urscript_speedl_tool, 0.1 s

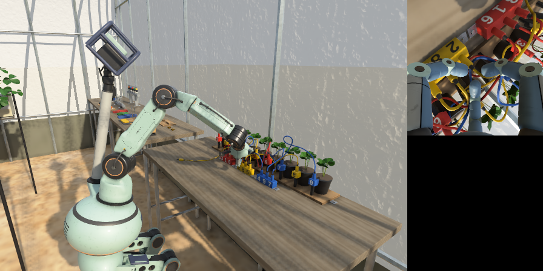R 192 486 1185, 20 68 71, 26 -73 63, 22, tips 0 -20 132, 16 9 132, -16 9 132. Base. Camera 561, 0 30 96, 100 1 0

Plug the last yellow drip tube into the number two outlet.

speedl(in_tool([0.144, 0.026, -0.082, 0.31, 0.47, -0.20]), a=5)
rq_move(209)
set_thumb([0.000, 0.000, 0.000])
set_index([-0.004, -0.011, 0.001])
set_middle([0.010, -0.012, 0.001])
set_base([0.000, 0.000, 0.00])
